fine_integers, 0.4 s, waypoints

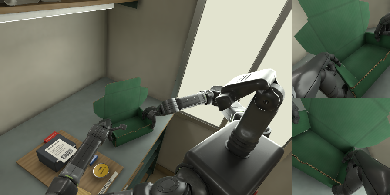R 469 -97 902, 2 6 -100, 100 -3 2, 47, tips 14 4 124, 14 90 124, 6 44 74, -10 40 66, -22 39 60. L 501 121 905, 7 -37 -93, -91 35 -21, 37, tips 11 -13 119, 15 -86 123, 6 -44 74, -10 -40 66, -21 -39 60. Base. Camera -60 447 1621, 59 -56 -58, -60 -79 14
46911,-9743,90168,-22286,-21673,-873,4735,1367,431,12383,1445,8957,12364,612,4374,7449,-1008,3980,6592,-2150,3889,5981,50069,12136,90523,16225,-24579,5295,3699,1101,-1271,11942,1514,-8579,12254,556,-4362,7414,-957,-4021,6560,-2135,-3923,5967,0,0,0

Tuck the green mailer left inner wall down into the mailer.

46776,-9904,89036,-22238,-21500,-372,4551,1302,621,12435,1450,8938,12366,695,4374,7536,-1025,3954,6635,-2127,3890,5981,50190,12295,89123,18328,-25115,2645,4020,1229,-1179,11947,1441,-8870,12257,661,-4366,7418,-964,-3927,6467,-2093,-3934,5961,-2,9,7
